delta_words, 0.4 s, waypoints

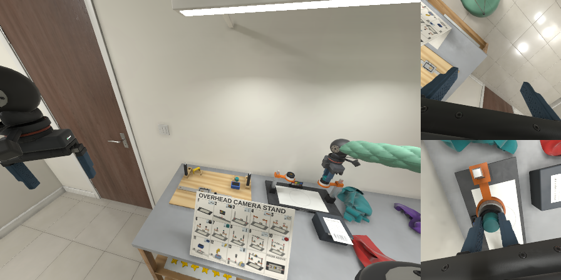R 672 593 593, 5 100 -1, -22 0 -98, 26. L -371 259 258, 0 100 0, -96 0 -29, 110. Base. Camera 797, 0 50 87, 100 0 0

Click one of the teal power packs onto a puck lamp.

R right 1 up 2 tipaway 0 open 16 L right 2 up 1 away 1 B500500500
